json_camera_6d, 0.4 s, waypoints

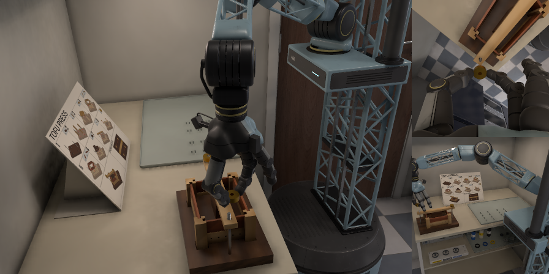R 56 115 769, 5 88 47, 71 -36 60, 26, tips 0 -26 175, 30 96 176, 0 23 177, -30 98 176. Camera 687, -4 -88 -48
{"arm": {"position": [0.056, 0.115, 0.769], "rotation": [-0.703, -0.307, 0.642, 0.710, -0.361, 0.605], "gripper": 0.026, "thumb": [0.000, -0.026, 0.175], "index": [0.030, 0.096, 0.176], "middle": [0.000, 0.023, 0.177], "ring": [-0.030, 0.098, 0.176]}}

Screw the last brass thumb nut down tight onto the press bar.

{"arm": {"position": [0.052, 0.129, 0.781], "rotation": [-0.703, -0.309, 0.641, 0.709, -0.371, 0.599], "gripper": 0.011, "thumb": [0.000, -0.008, 0.169], "index": [0.030, 0.096, 0.176], "middle": [0.000, -0.005, 0.165], "ring": [-0.030, 0.097, 0.176]}}
